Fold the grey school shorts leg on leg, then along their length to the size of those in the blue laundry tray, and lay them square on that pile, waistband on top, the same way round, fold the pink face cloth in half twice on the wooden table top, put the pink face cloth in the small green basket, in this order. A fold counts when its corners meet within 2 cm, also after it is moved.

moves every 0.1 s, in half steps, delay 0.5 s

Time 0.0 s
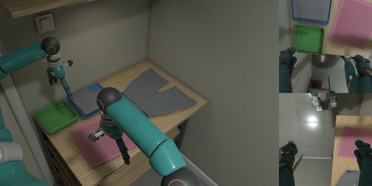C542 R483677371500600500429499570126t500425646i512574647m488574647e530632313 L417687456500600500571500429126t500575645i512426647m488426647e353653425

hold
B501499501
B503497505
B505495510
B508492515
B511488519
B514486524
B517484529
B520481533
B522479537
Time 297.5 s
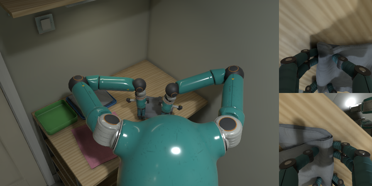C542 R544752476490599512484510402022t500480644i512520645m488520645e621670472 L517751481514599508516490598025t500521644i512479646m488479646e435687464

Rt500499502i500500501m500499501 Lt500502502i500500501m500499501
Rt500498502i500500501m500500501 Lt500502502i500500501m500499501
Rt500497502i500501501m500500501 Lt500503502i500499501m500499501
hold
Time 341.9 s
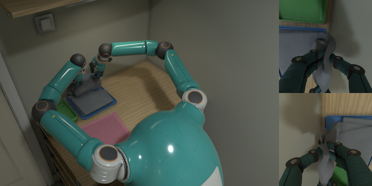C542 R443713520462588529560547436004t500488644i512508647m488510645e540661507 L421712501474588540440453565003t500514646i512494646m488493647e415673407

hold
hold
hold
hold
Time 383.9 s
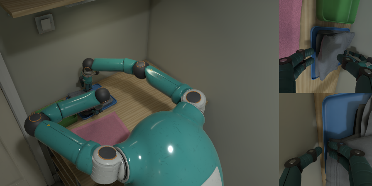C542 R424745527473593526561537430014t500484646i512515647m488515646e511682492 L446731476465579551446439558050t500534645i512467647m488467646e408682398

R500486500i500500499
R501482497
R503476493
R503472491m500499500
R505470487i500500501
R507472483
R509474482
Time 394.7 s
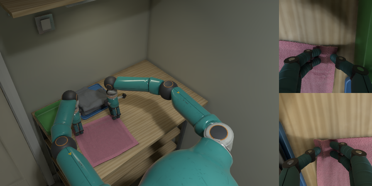C542 R473752476502600498554497416016t500482645i512516647m488515647e543683456 L429752448502600498446503584017t500518645i512484646m488484646e437689375

Rt500505500i500495500m500494500 L501506497t500496500i500504500m500505500
R502506499t500501500i500494500 Lt500496500i500504500m500505500
Ri500494499m500493499 Lt500495500i500504500m500506500
Ri500493499 Lt500500499i500505500m500506499
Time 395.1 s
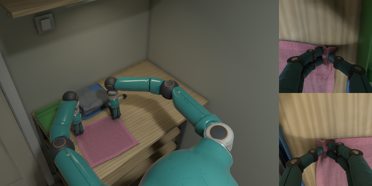C542 R474752475502600497554497416006t500487645i512511647m488510647e544683457 L429752447502600498446503584008t500514645i512488646m488489646e436689374

Rt500506498i500496498m500495498 Lt500500499i500506500m500503499
Rt500512495i500493496m500492496 L499506498i500507499
Rt500516493i500490495m500488494 Li500502499m500503499
R501506502t500517493i500489495 Lt500493497i500505497m500506497
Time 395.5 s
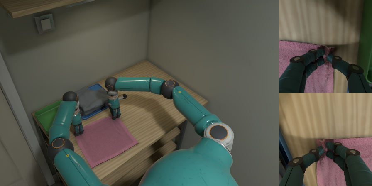C542 R474752475502600498554497416002t500488647i512508648m488507648e545683457 L430752447502600498446503584002t500511646i512492647m488492647e436689374

Rm500488494 Lt500488496i500508496m500510496
Rt500516493 Lt500485494i500511495m500512495
Lm500512495
hold
R502504499
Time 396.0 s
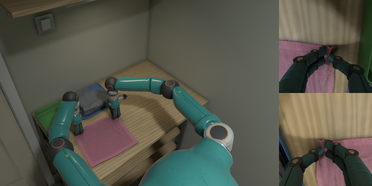C542 R474752475502600498554497416000t500488646i512505647m488505647e545683457 L430751447502600497446503584001t500513646i512495647m488494647e435689374

R503500498500500500500 L502500496500500500500
R505494494 L504494492501500502500
R507488493503500501500 L505488489502500503500
R507484493504500502500 L505484489504500502500
R508482490504500502500 L506482491504500502500
R508482490504500502500 L508482490504500502500
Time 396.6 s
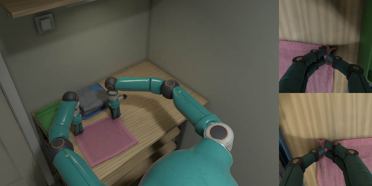C542 R474752475501600498554497416000t500488646i512505647m488505647e545683457 L430751447502600498446503584000t500512646i512495647m488495647e435689373

R508482490504500502500 L506482488504500502500
R508482487504500502500 L508482487504500502500
R509482484504500502500 L511482485504500502500
R511482485504500502500 L510482483504500502500
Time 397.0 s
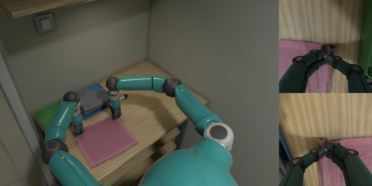C542 R476749473500600500555500416000t500489646i512505647m488505647e549680459 L431748444500600500446500584000t500512646i512495647m488495647e431687369

R510482483502500503500 L512482482504500502500
R510482483505500504500 L512482482504498502500
R512482482505500504500 L512480482505500504500
R512480482504500502500 L512480482505500504500
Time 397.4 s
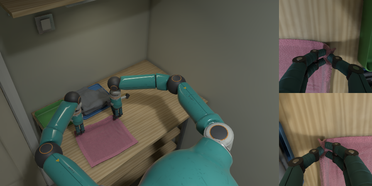C542 R477745471499600503555503416000t500489646i512505647m488505647e551678460 L433745442498600503446496584000t500512646i512495647m488495647e428686366

R512480482504500502500 L512480482504500502500
R512480482505500504500e517480503 L512480482504500502500
R512480482505500504500e518476502 L512478482505500504500
R514478481505500504500 L512478479505500504500
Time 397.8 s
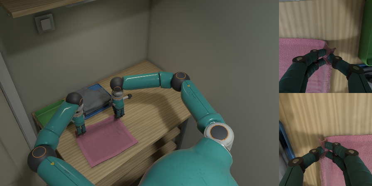C542 R480740467496600507554508417000t500488646i512505647m488505647e557674462 L436740438495600507446491584000t500512646i512495647m488496647e423683360

R512478479504500502500 L514478478504500502500
R514480478504500502500 L514480478504500502500
R516484477505500504500 L516484477507500503500
R516488477507500503500 L516488477507500503500
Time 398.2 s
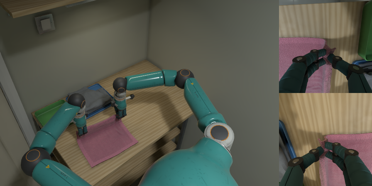C542 R483736463493599511554513417000t500488646i512505647m488505647e561670463 L438735434492599511446487583000t500512646i512495647m488496647e420680355

R516494477507500503500 L516496474505500504500
R515502475505500504500 L516502474505500504500
R515510475505500504500 L517510476504500502500
R516514477504500502500 L516516477504500502500
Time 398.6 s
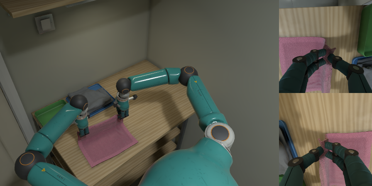C542 R486731458490598515554518417000t500488646i512505647m488505647e565667463 L441731429490598515446482582000t500512646i512495647m488496647e418678351

R516518477504500502500 L514518478505500504500
R514520478505500504500 L514518478505500504500
R514520481505500504500 L512520479504500502500
R512520482504500502500 L512520482504500502500
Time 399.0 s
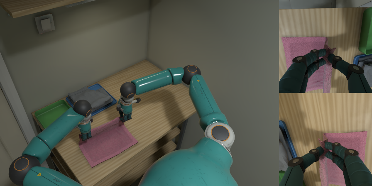C542 R489731453488597519553522418000t500488646i512505647m488505647e567666463 L444731424488597519447477582000t500512646i512495647m488496647e416677347

R510520483504500502500 L510520483505500504500
R509518484505500504500 L510520483505500504500
R509518484505500504500 L511518485504500502500
R510518486504500502500 L510516486504500502500
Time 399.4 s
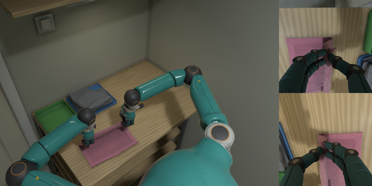C542 R492735449485596523552527419000t500488646i512505647m488505647e568667464 L448735419485596523447473581000t500512646i512495647m488496647e415679344

R508518487504500502500e498504501 L510516486504500502500
R508516487504500502500e498502501 L510516486504500502500
R508514487504500502500e497504499 L508516487504500502500e499502496
R508514490 L506514488504500502500
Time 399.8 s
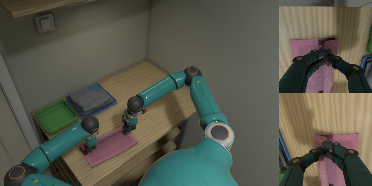C542 R494739445483595527551532420000t500488646i512505647m488505647e569669464 L450739415483595526448468579000t500512646i512495647m488496647e414682341

R506514491504500502500 L506512491
R506514491 L508514490501500502500
R504506495
hold
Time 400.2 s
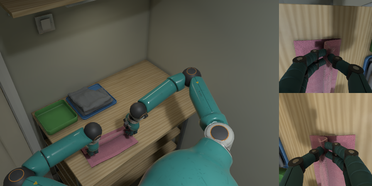C542 R496743442481594529551535421000t500488646i512505647m488505647e568670464 L452743412481594529449465578000t500512646i512495647m488496647e413683339

hold
hold
hold
R502502499496500498500 L501500497496500498500
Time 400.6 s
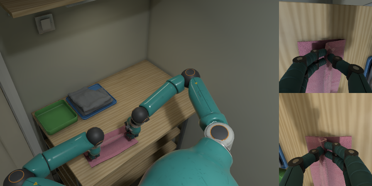C542 R497746440480593531551537422000t500488646i512505647m488505647e567671464 L453745411480593531449463578000t500512646i512495647m488496647e413684339

R501502497492500496500 L502502496492500496500
R502504496488500494500 L502504496490500492500
R503504498487500492500 L502504496487500492500
R503506498486500490500 L502504496486500490500
R502506496486500490500 L504504495486500490500
R502506496486498490500 L504504495486500490500
